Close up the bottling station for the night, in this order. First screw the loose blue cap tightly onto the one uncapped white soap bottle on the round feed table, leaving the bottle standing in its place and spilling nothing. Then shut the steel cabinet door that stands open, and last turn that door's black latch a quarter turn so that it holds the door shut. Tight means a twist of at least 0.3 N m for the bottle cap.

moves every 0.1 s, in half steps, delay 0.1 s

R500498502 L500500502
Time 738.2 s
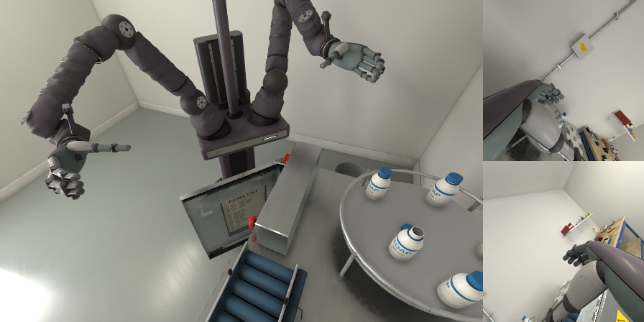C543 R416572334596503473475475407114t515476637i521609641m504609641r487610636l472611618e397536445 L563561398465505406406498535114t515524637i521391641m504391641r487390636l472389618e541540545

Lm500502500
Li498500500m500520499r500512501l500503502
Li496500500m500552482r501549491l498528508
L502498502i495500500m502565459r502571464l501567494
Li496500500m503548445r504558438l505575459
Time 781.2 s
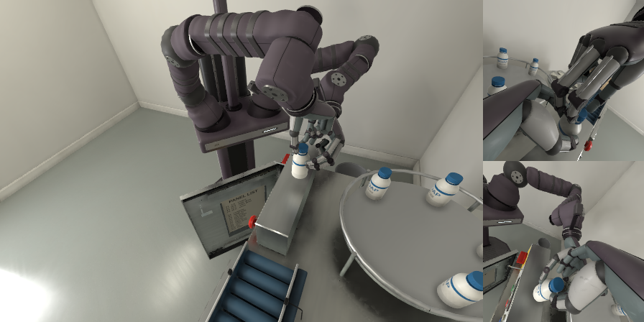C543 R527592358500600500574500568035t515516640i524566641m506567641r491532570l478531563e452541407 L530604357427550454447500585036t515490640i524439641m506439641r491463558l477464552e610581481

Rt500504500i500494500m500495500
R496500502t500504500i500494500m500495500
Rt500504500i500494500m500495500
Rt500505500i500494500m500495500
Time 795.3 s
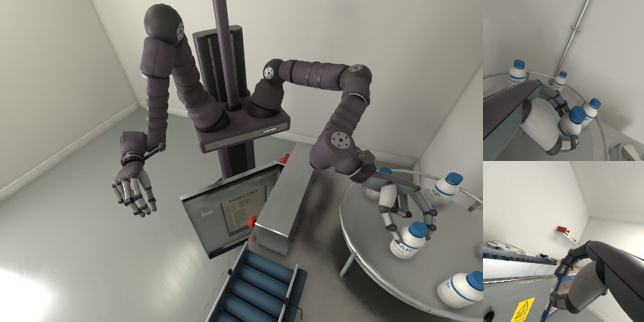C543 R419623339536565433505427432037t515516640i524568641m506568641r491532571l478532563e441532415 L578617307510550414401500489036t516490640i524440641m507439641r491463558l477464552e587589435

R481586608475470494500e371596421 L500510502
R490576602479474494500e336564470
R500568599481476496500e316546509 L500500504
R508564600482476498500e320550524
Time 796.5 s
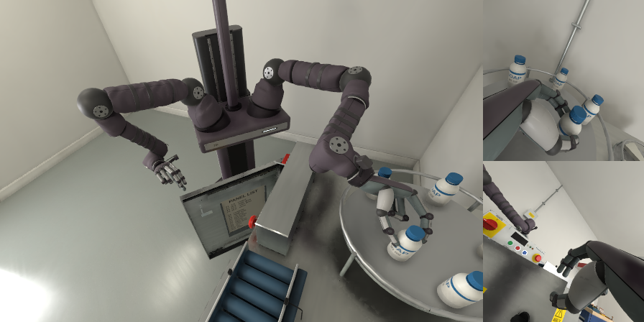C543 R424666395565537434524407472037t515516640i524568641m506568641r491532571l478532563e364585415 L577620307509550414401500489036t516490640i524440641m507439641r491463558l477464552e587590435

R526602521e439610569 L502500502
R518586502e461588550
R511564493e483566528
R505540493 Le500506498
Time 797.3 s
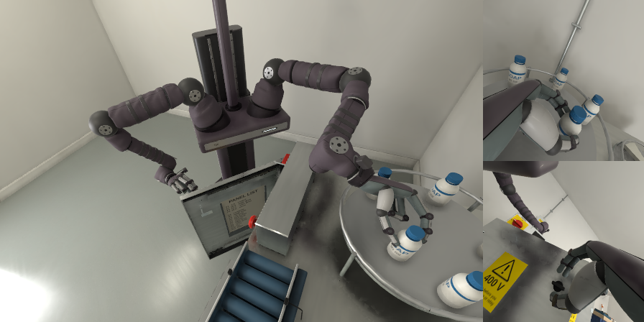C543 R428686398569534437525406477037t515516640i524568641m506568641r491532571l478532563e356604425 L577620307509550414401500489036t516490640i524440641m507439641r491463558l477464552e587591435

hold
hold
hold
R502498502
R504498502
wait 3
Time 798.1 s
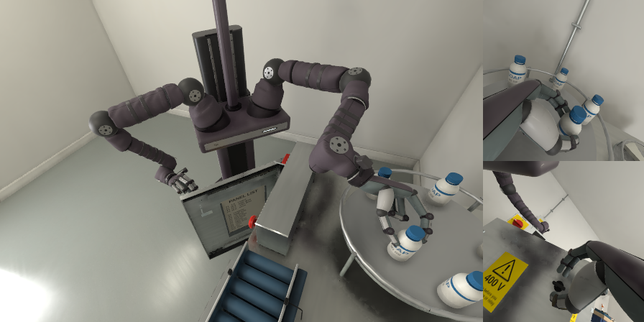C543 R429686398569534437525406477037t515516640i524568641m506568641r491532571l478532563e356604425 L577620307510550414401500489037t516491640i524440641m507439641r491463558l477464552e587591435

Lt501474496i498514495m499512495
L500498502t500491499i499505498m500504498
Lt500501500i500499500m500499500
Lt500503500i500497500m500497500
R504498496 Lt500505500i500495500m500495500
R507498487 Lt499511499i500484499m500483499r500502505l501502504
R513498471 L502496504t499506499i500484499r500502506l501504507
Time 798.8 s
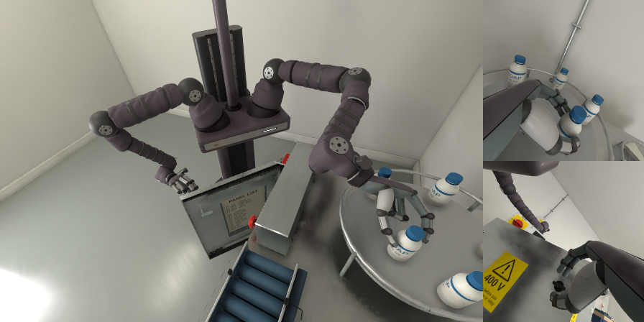C543 R429686397569534437525406477037t515516640i524568641m506568641r491532571l478532563e356604424 L577620307509550414401500489052t516498640i524432641m507431641r491464559l477465553e587591435

R519500454498498500500 Lt499498500i500490500m499490500r500502506l501503508
R528500435 L502490504t500494500r500502506l500501506
R534498420498496498500 L500482502t500495500r500502506
R537498408498494496500 L500468502m500501500l500500502
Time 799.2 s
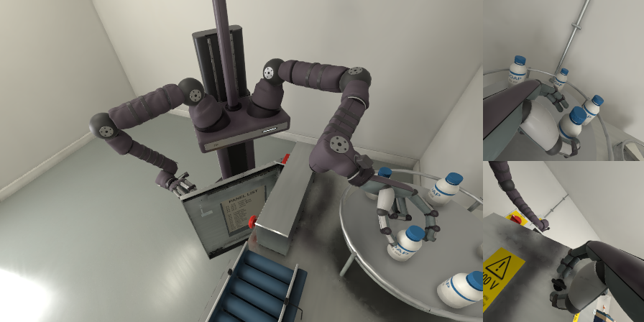C543 R433686387570533437525406478037t515516640i524568641m506568641r491532571l478532563e360605420 L577619307509550414401500489059t515496640i524421641m506421641r491467568l478468561e587591435

R540500401496492496500 L500452502
R546500397495490494500 L502438504
R552500398495490494500 L501426506
R556498402495488494500m500501500 L498420516
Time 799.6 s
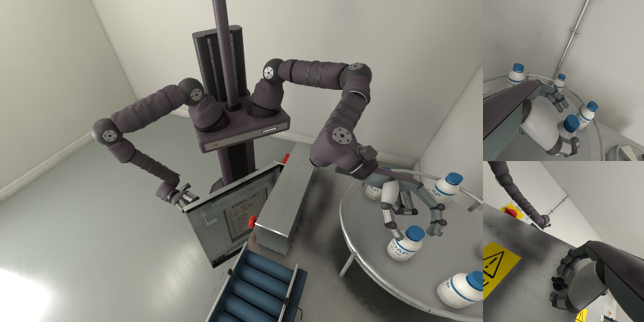C543 R439686372574530440524405481037t515516640i524568641m506568640r491532571l478532563e364606413 L578612307510550414401500489058t515495640i524421641m506421641r491468570l478468562e587587435

R561498403495488494500 L493416529e506462518
R565498405495488494500 L489418549
R567498409495490494500 L483422570
R574500412495490494500 L479432591
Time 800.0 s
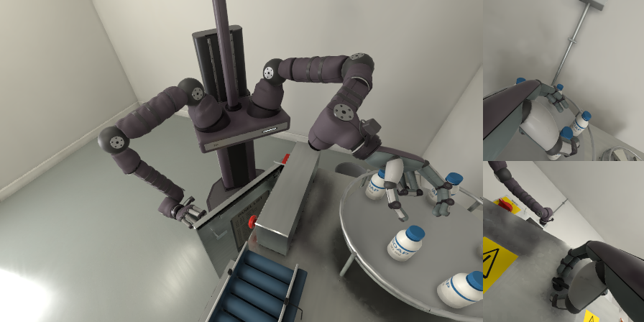C543 R449686356580526445521403485037t515516640i524568641m506568640r491532571l478532563e372610405 L576599312509550414401500489058t515495639i524421641m506422641r491468570l478468562e588581438

R576500416495490494500m500502501 L472444605
R579500422495490494500 L470460618e537464567
R577498428495490494500 L468474624e537472569
R572498440495490494500 L470484620e533478563
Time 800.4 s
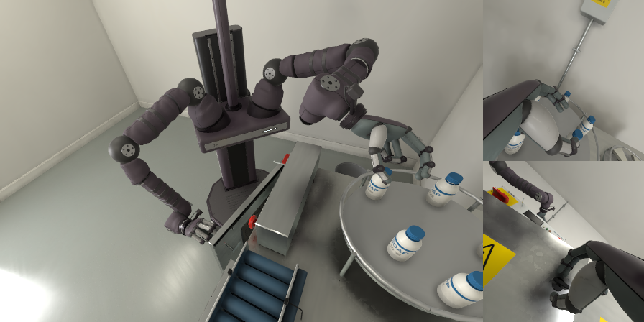C543 R464686341584521451518402489038t515516640i524568641m506569641r491532571l478532563e384617397 L571589331509550414401500489058t515495639i524421641m506422641r491468570l478468562e595572451

R563498451497492494500 L473488607e528484555
R553500463m499500500 L480492582e520494540
R543500471498496498500m500499500 L486496560e515504525
R536498476 L491498535
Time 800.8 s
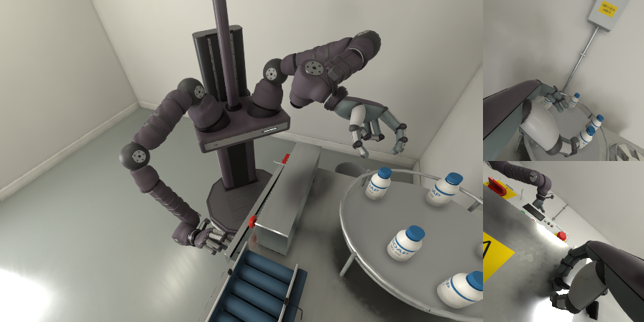C543 R473686334587518454516402491038t515516640i524568641m506569641r491532571l478532563e391622393 L567588346509550414401500489058t515495639i524421641m506422641r491468570l478468562e599570459

R528498483498498498500
R521498488 L499498506
R513500493
R512500495
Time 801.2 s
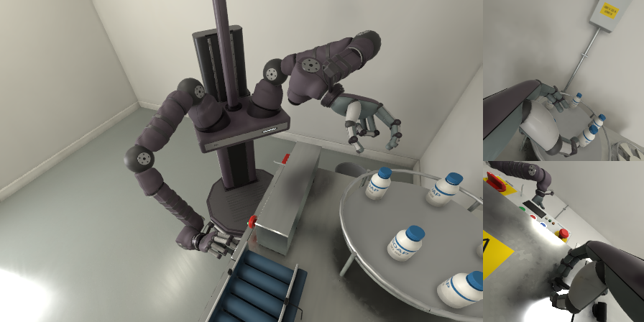C543 R476686331588517455515401493037t515516640i524567640m506568640r491532571l478532563e394623392 L566588348509550414401500489058t515495639i524421641m506422641r491468570l478468562e599570459

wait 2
Ri500502501m500501500
hold
Rm500502501 L504500502
Ri500503502 L506500501
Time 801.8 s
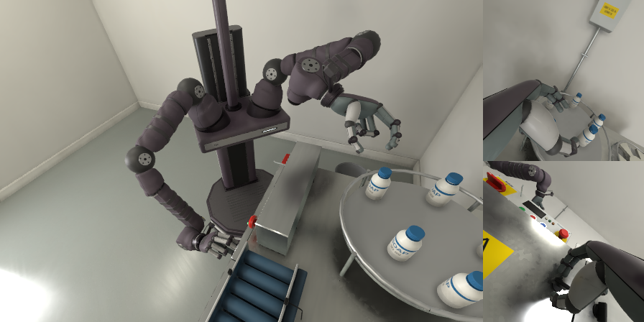C543 R477686331588516455514401493037t515516640i524567639m507568640r491532571l478532563e394624392 L566588348509550414401500489058t515495639i524421641m506422641r491468570l478468562e599570459

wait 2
Ri500503503m499502501
hold
Ri499504503
R510500497t500501499i500502501m500501500
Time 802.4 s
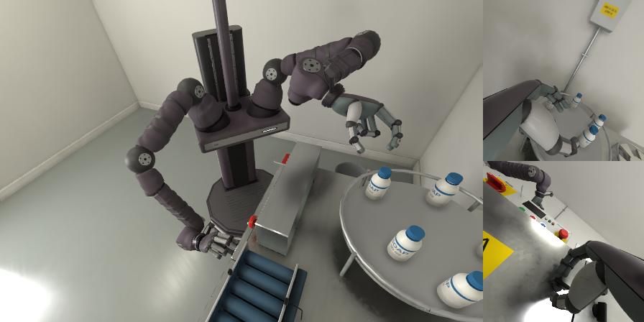C543 R476686331588516455514401493037t515516640i524567640m506569641r491532571l478532563e394624392 L567588348510550414401500489058t515495639i524421641m506422641r491468570l478468562e599571460

R500500502t500505499i500498500m501498499r500500498l500500499
R491500507t500510498i499496499m501495498r500500496l500500497
R487500509t501518497i499491498m500490497 L502498504
Rt502527493i498486496m499486496r500500496l500501497
Rt502524493i499486496m499487496r500501496l500501497
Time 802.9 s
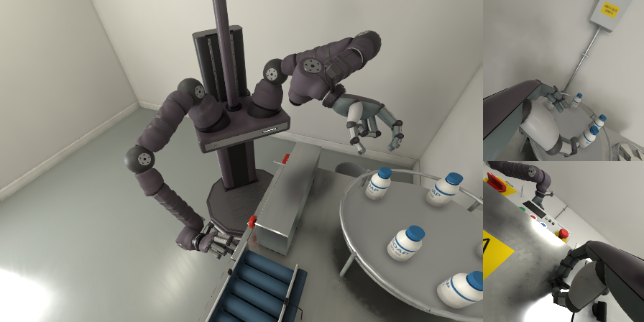C543 R476686332588517455515401492016t516530637i523560639m506561638r491532567l478532560e393623392 L568588348510550414401500489058t515495639i524421641m506422641r491468570l478468562e600570460

R496496504t502521493i499489497m500489497l500501497
Rt502520493i499491498m500492499r500501497l500501497
Rt502522492i499491498r500501497l500501497 L500498504
R498494502t502524491i498490497m500491497r500501497l500501497
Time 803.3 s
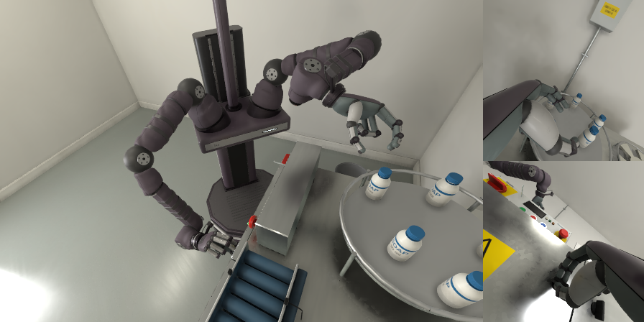C543 R475687332587517454515402492003t516534638i522552638m506552637r491534562l477534556e393623392 L567588348509550414401500489058t515495639i524421641m506422641r491468570l478468562e600570460

Rt502526490i498489496m500490496r500501497l500501497
Rt502527489r500501497 L500500502
R500496502r500501498l500501499
R502496500r500502499
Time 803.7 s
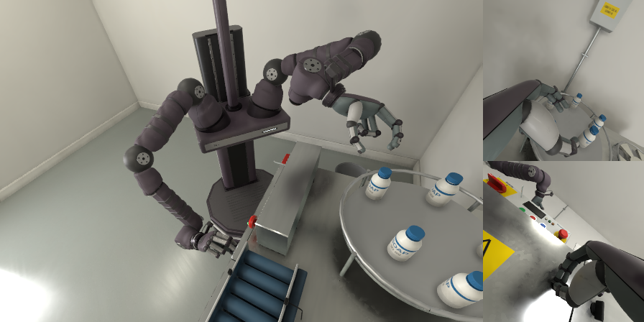C543 R475687332587517454515401492003t516534638i522551638m506552638r491535558l477535552e393623392 L567588348509550414401500489058t515495639i524421641m506422641r491468570l478468562e600570460

hold
hold
R504496500506498497500
R502496498531498485500
R502496498557500470500
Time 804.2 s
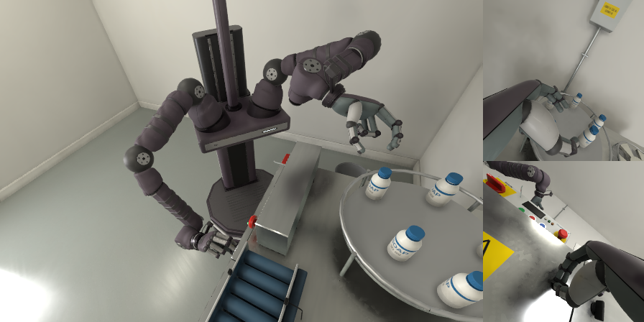C543 R475687332588517456513402488003t516533638i522551638m507552638r491537558l477536552e393623392 L567588348509550414401500489058t515495639i524421641m506422641r491468570l478468562e599570460

R502498498580500460500
R502498496590500455500
R502500496594500452500
R502500496594500452500 L500498502
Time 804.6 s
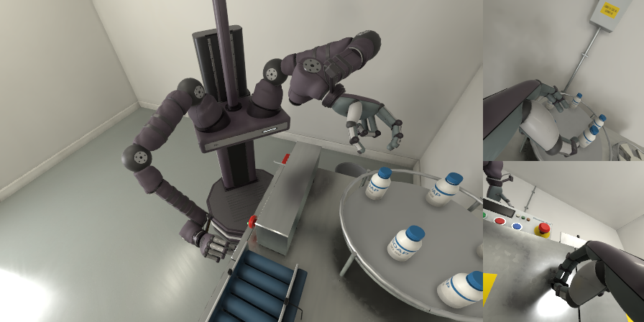C543 R475686332591515462494414450003t515533638i522550638m507552638r491537558l477536552e391623393 L567588348509550414401500489058t515495639i524421641m506422641r491468570l478468562e600570460

R502502498594500452500t504528488i499491496m499489495e473476511
R502502498594500452500
R502504500596500452500
R502504500596500452500
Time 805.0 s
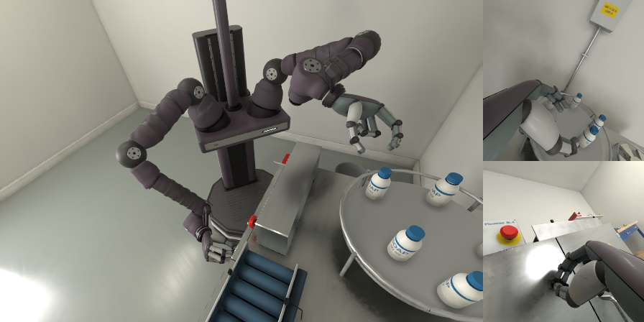C543 R475686332595507468475455414003t516534638i523550638m507552638r491537558l477536552e387620395 L567588348509550414401500489058t515495639i524421641m506422641r491468570l478468562e599570460

R504504502596498452500
R504504502596498452500
R504504504596498452500
R504504504590498455500
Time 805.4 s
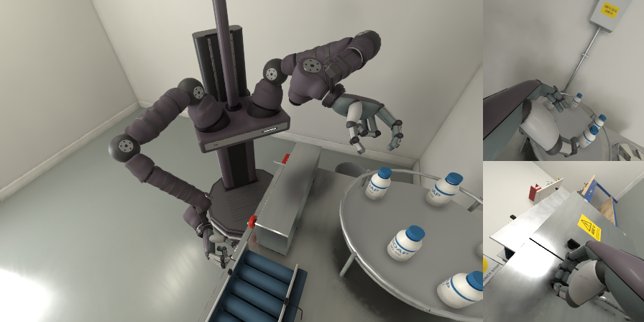C543 R475686332595497470471512405003t516534638i523550638m507553638r491537558l477536552e384613396 L567588348509550414401500489058t515495639i524421641m506422641r491468570l478468562e599570460

R506504503565500467500
R506504503538500482500t507528488i498493497m498484493
hold
Rt510528489i499496499m498482492
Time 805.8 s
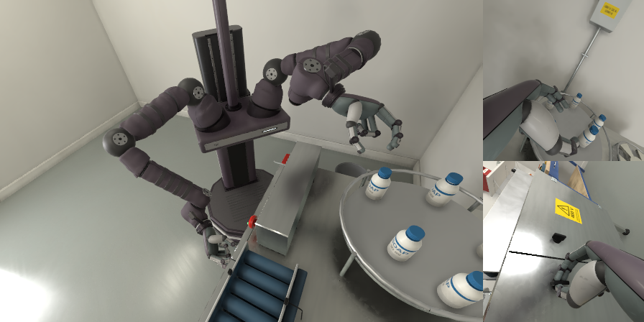C543 R474686331594491467475548416004t512533638i523547637m507557639r491537558l477536552e381607397 L567588348509550414401500489058t515495639i524421641m506422641r491468570l478468562e599570460

hold
hold
R506502503492496505500t505515495i499498499m498490496
R506502503481496510500t499500500i500500499m499500500
R506502503473496515500t499498500i500502500m500502500
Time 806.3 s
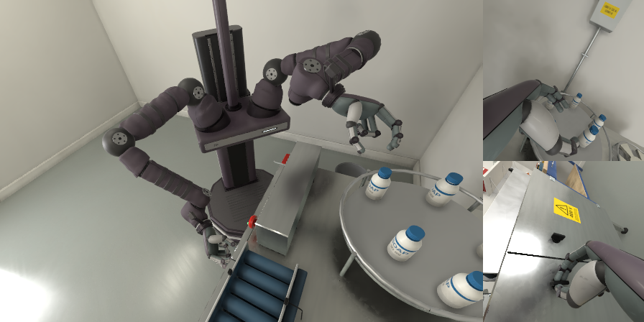C543 R474686331594492468475546415005t512532639i523548638m507557640r491537558l477536552e382607397 L567588348509550414401500489058t515495639i524421641m506422641r491468570l478468562e599570460

R504500504471498515500t500496500i500504500m500505500
R502498504470500517500t501487500i501511501m500511500r500498503l500499502
R500498504468500517500t502484501i502520502m500514501r500498506l500498505
R500498502468500517500t502488501i501517502m499512501r500498506l500498505 L500498504
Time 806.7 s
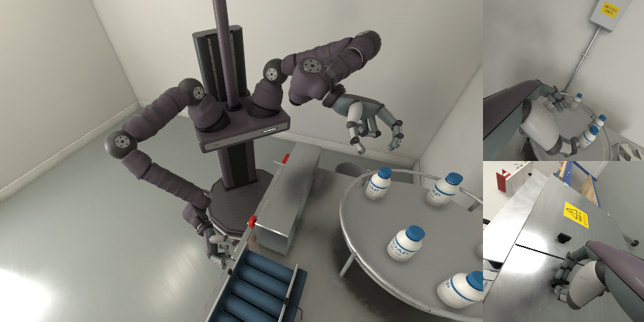C543 R475686332595495470472528408022t512523639i523557639m507564639r491535559l477535554e383610396 L567588348509550414401500489058t515495639i524421641m506422641r491468570l478468562e600570460

R498498502469500515500m499503500r500499507l500499506
R494498505477500510500t501498500i499502500m499498500r500498506l500498505
R489498509t501499500r500498505
R473498515492500503500i500499500l500499502
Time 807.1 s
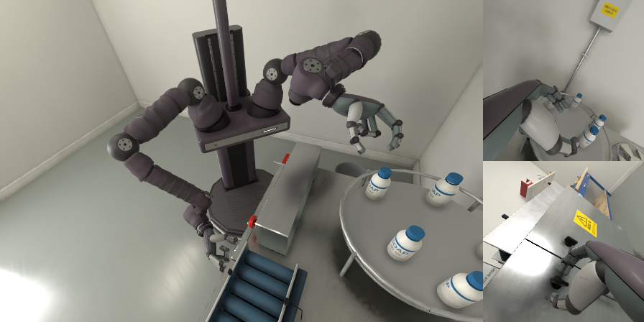C543 R475687332595498470471511405041t514515640i524570640m506570640r491533568l478532561e383612396 L567588348509550414401500489058t515495639i524421641m506422641r491468570l478468562e600570460

R458498522492500503500
R439498532490500505500
R426498542490500505500
R418498544490500505500
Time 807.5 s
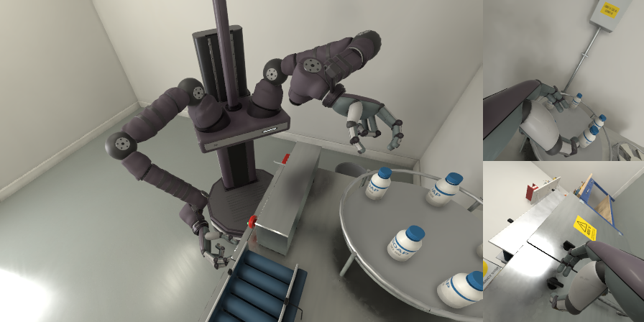C543 R468687336595499470470506405040t515514640i524569640m506570640r491532570l478532562e378610400 L567588348509550414401500489058t515495639i524421641m506422641r491468570l478468562e600570460

R420498542492500505500
R437498534492500503500 L498498502
R454498525
R476498517
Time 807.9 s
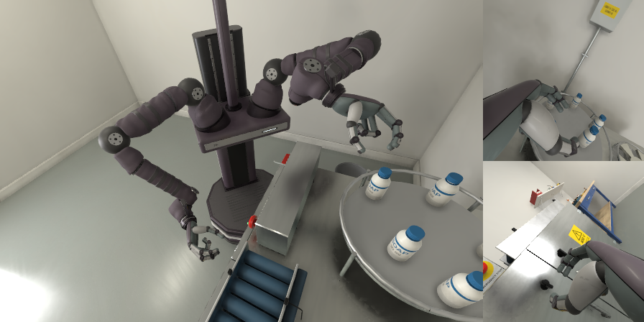C543 R456687341595500470470501405040t515514640i524569640m506570640r491532570l478532562e373608404 L567588348509550414401500489058t515495639i524421641m506422641r491468570l478468562e600570460

hold
hold
hold
hold
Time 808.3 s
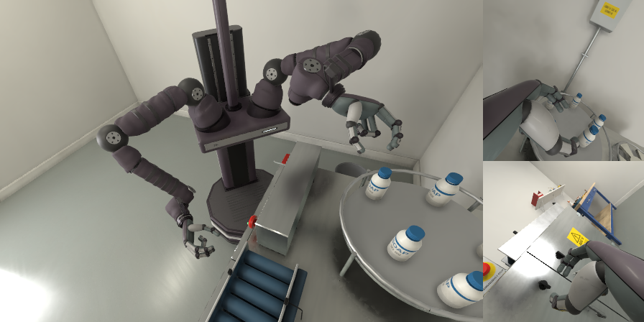C543 R453687343595500470470500405040t515514640i524569640m506570640r491532570l478532562e371608406 L567588348509550414401500489058t515495639i524421641m506422641r491468570l478468562e599570460

hold
hold
hold
hold
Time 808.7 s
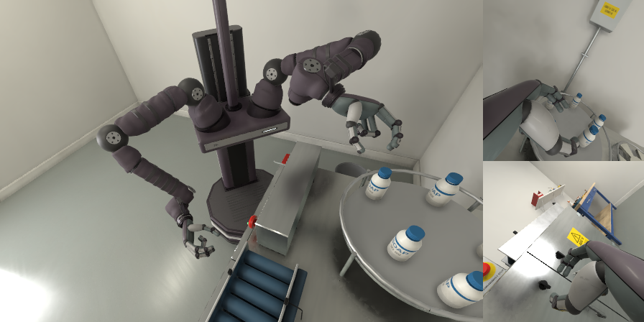C543 R453687343595500470470500405040t515514640i524569640m506570640r491532570l478532562e371608406 L567588348509550414401500489058t515495639i524421641m506422641r491468570l478468562e599570460

hold
hold
hold
hold
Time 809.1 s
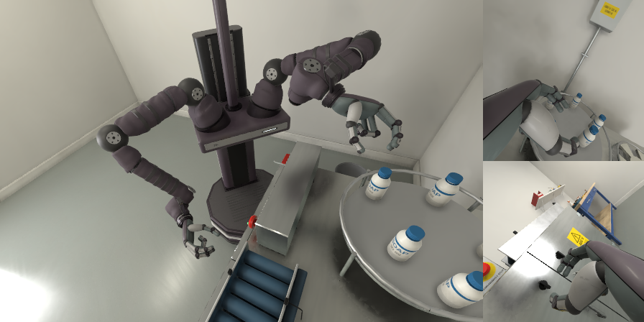C543 R453687343595500470470500405040t515514640i524569640m506570640r491532570l478532562e371608406 L567588348509550414401500489058t515495639i524421641m506422641r491468570l478468562e599570460

done
